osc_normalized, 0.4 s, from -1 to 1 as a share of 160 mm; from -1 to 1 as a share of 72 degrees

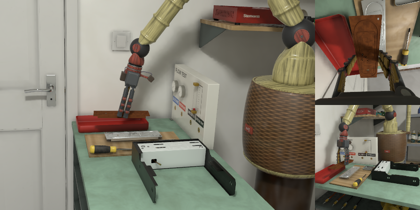R 662 -272 120, 22 -3 -97, 14 99 1, 75. Camera 976 1344 620, -27 -92 -27, -96 26 5

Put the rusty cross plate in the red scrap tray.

[0.107, -0.595, -0.055, 0.005, -0.001, 0.062, 0.01]
